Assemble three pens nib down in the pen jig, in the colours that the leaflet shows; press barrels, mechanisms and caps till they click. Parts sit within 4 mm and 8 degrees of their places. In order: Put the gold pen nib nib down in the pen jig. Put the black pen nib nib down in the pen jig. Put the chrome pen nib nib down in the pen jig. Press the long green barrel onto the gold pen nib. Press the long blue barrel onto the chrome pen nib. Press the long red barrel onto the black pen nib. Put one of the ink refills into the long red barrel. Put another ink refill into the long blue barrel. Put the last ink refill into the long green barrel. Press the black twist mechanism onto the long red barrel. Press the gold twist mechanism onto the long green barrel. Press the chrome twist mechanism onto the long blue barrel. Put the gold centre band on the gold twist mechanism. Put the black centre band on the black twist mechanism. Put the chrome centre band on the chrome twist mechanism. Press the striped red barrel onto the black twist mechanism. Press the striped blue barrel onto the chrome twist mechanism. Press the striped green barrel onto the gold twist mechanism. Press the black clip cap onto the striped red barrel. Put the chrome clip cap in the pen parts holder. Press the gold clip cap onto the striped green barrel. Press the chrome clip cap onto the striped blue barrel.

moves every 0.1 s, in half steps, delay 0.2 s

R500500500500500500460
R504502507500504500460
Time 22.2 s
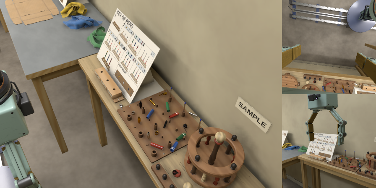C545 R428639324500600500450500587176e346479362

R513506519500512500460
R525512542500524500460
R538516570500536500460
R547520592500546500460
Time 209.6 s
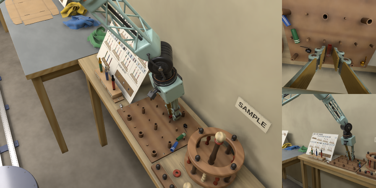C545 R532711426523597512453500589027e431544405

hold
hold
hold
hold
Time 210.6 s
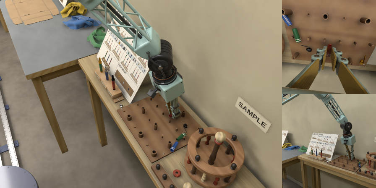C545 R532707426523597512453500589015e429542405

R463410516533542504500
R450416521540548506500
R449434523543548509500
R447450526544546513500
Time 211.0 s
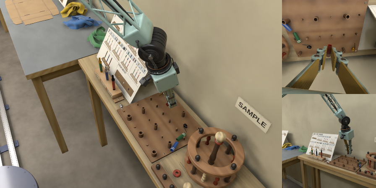C545 R525689429528594522478484596015e419527401

R445456525545544515500
R441464526546544518500
R436468530549546522500
R431472533552548525500
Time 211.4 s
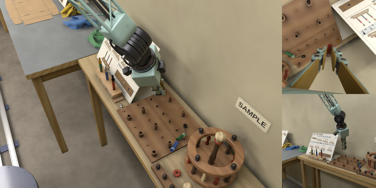C545 R513680434531587539513455588015e410517395

R425474535556548528500
R423478534559548533500
R422484537561544537500
R422492537562540541500
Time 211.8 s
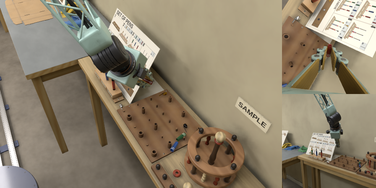C545 R498674441535574557552434554015e405512391

R422498537561538545500
R421502535562534547500
R423506536563530549500
R427510533563528551500
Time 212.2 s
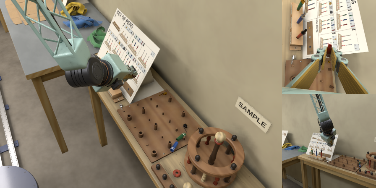C545 R481673449536557574581441506015e408515387

R430518532562524553500
R437524527559518552500
R451528523553512546500
R467526515540506533500
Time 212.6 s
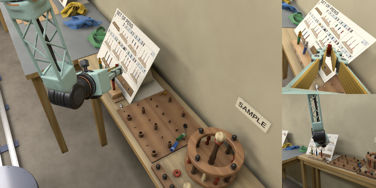C545 R466676456536537586593480470015e420528384

R484522508522502516500
R496518501
R499510498501498502500
hold
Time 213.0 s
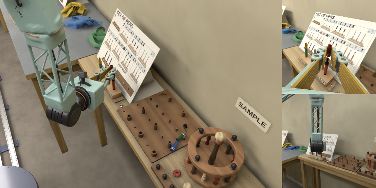C545 R462680458534525591594499465015e430541381

hold
hold
R501508502
R500514500
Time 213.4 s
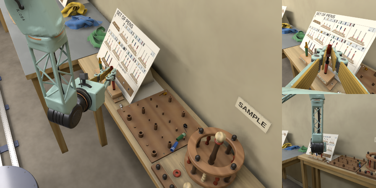C545 R462681458533526591594500465015e429541381

R500516500
R500510500
hold
hold
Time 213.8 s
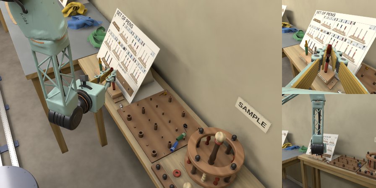C545 R462683458534525591594500465015e431544381

hold
hold
R500508500
R500516500
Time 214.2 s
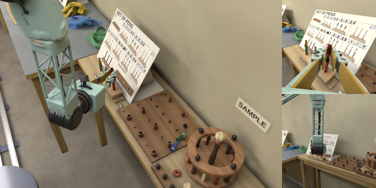C545 R462683458533526591594500465015e431543381

R500520500
R500518500
R500514500
R500512500
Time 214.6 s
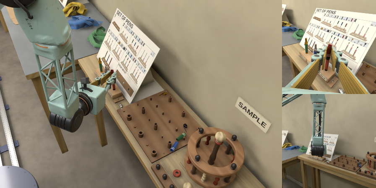C545 R462687458533526591594500465015e433547381

R500512500
R501514502
R499512503498500501500
hold
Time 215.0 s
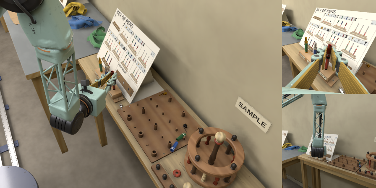C545 R462688458534524591594500465015e435550381

hold
hold
R501506502
R500500500
